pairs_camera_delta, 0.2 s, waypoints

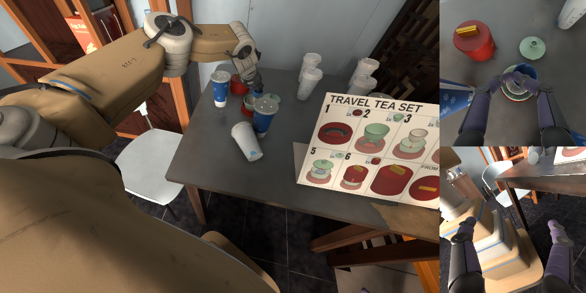R 308 375 350, -68 -36 64, 73 -19 66, 126, tips 0 -74 146, 0 74 147. L 149 -262 730, 31 4 95, 87 38 -30, 0, tips 0 7 145, 0 -6 146. Base. Camera 1287, 0 -62 -78

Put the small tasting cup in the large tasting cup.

R: position x=+0 y=-1 z=+0 rotation rx=+0.0 ry=+0.1 rz=+0.0 thumb thumb_x=+0 thumb_y=+0 thumb_z=+0 index index_x=+0 index_y=+0 index_z=+0 | L: position x=-4 y=+4 z=+2 rotation rx=+2.0 ry=-2.4 rz=+1.9 grip=+1 thumb thumb_x=+0 thumb_y=-15 thumb_z=-8 index index_x=+0 index_y=+21 index_z=-11 | base forward=-1 left=+0 turn_left=+0.0
